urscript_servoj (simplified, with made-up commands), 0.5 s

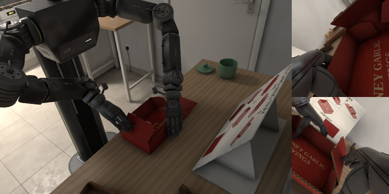R joints 90 36 -134 130 4 -76 127, 439 -109 77, 26 10 -96, 96 0 26, 81, tips 12 -11 103, 19 92 103, 3 90 105, -10 90 102, -23 85 87. L joints 82 24 -124 77 41 1 50, 579 21 24, 14 -21 -97, -56 79 -26, 81, tips 14 11 103, 17 -81 106, 3 -90 105, -11 -90 102, -23 -87 86. Torso joints 798. Base. Camera 956 -491 682, -55 57 -61, 77 63 -10
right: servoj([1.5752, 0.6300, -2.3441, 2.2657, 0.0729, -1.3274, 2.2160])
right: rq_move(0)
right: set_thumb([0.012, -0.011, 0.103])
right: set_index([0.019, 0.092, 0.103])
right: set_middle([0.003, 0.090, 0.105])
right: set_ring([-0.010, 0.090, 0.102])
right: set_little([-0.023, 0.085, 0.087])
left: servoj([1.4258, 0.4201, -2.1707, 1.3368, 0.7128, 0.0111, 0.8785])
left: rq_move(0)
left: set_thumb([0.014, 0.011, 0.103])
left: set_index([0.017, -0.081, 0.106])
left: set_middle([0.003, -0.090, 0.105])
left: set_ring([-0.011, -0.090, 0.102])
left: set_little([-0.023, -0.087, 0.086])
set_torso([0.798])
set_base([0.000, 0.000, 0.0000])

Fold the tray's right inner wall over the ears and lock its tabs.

right: servoj([1.5033, 0.6706, -2.2309, 2.1350, 0.0519, -1.1744, 2.0428])
right: set_thumb([0.013, -0.011, 0.103])
right: set_index([0.020, 0.089, 0.105])
right: set_middle([0.003, 0.090, 0.106])
right: set_ring([-0.010, 0.089, 0.102])
right: set_little([-0.024, 0.087, 0.086])
left: servoj([1.3718, 0.4263, -2.1293, 1.2956, 0.6847, 0.0446, 0.8474])
left: rq_move(39)
left: set_thumb([0.005, 0.004, 0.103])
left: set_index([0.018, -0.081, 0.106])
left: set_middle([0.004, -0.090, 0.105])
left: set_ring([-0.010, -0.090, 0.102])
left: set_little([-0.023, -0.088, 0.086])
set_torso([0.797])
set_base([0.000, 0.000, 0.0002])
